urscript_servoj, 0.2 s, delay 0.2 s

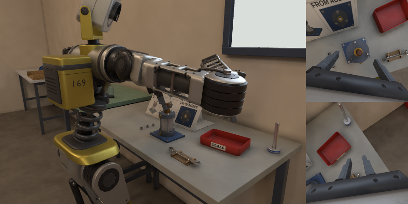R joints -12 82 13 135 -117 87 68, 362 -375 199, 37 -18 -91, -44 -90 0, 32. L joints 78 23 -85 118 -117 86 60, 383 -5 168, 28 -18 -94, -56 -83 -1, 104. Torso joints 466. Base. Camera -364 -765 473, 64 72 -26, 74 -67 -2
servoj([-0.2043, 1.4339, 0.2239, 2.3504, -2.0447, 1.5225, 1.1887]) # right
rq_move(180) # right
servoj([1.3540, 0.4038, -1.4848, 2.0615, -2.0434, 1.4961, 1.0426]) # left
rq_move(15) # left
set_torso([0.466])
set_base([0.000, 0.000, 0.0000])

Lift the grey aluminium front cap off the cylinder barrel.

servoj([-0.2048, 1.4324, 0.2249, 2.3500, -2.0450, 1.5226, 1.1875]) # right
servoj([1.2727, 0.3668, -1.5524, 1.9564, -2.1546, 1.4039, 1.0107]) # left
set_base([0.000, 0.000, -0.0001])
